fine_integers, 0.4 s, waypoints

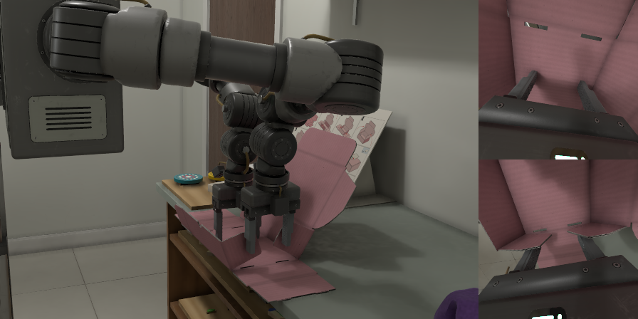R 427 -131 854, 3 8 -100, 100 7 3, 72. L 429 33 815, 0 0 -100, 100 -3 0, 80. Camera -58 -1097 1264, 39 90 -22, 92 -39 2
42711,-13050,85432,-21154,-22743,-1208,7224,42875,3301,81485,22582,21819,-14,8024

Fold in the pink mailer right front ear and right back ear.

42459,-8907,83717,-22062,-22388,-57,10028,42857,3341,80753,22570,21810,35,8026
